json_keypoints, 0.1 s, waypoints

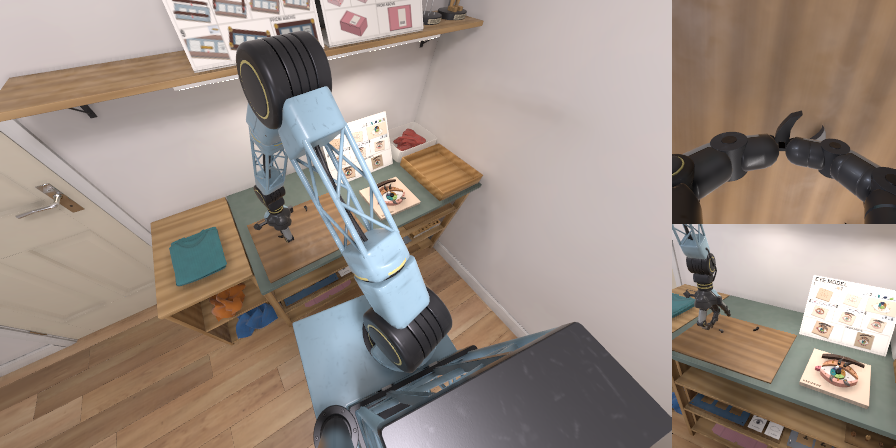R 610 192 66, 0 0 -100, 97 25 0, 5, tips 0 -16 158, 30 111 168, 0 12 160, -30 113 166. Camera 9 178 904, 55 -21 -81, -36 -93 0
{"arm": {"points": [609.9, 192.5, 185.8, 598.2, 189.3, 65.8, 622.0, 195.4, 65.8], "thumb": [0.0, -16.3, 158.0], "index": [30.3, 111.2, 168.0], "middle": [0.0, 11.5, 159.9], "ring": [-30.3, 113.3, 165.9]}}

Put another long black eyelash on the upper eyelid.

{"arm": {"points": [614.8, 166.5, 194.6, 605.0, 164.0, 74.6, 624.2, 169.5, 74.6], "thumb": [0.0, -12.5, 155.9], "index": [30.3, 110.1, 168.7], "middle": [0.0, 4.4, 156.6], "ring": [-30.3, 107.6, 169.0]}}
